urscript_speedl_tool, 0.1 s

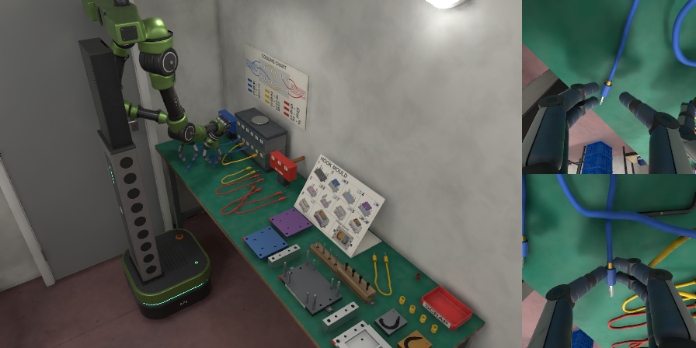R -282 1281 1954, 1 100 -8, 97 1 25, 8, tips 0 -11 142, 12 13 145, -12 15 145. L -422 1272 1975, -1 98 -20, 100 0 -5, 29, tips 0 23 145, 12 -22 146, -12 -22 147. Base. Camera 2150, 0 57 82, 100 1 0

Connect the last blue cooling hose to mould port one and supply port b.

speedl(in_tool([0.000, 0.000, 0.000, 0.00, 0.00, 0.00]), a=5) # right
rq_move(255) # right
set_thumb([0.000, 0.000, 0.000]) # right
set_index([0.000, 0.000, 0.000]) # right
set_middle([0.000, 0.000, 0.000]) # right
speedl(in_tool([-0.011, -0.001, 0.020, 0.01, 0.13, 0.22]), a=5) # left
rq_move(197) # left
set_thumb([0.000, 0.000, 0.000]) # left
set_index([0.000, 0.000, 0.000]) # left
set_middle([0.000, 0.000, 0.000]) # left
set_base([0.000, 0.000, 0.00])
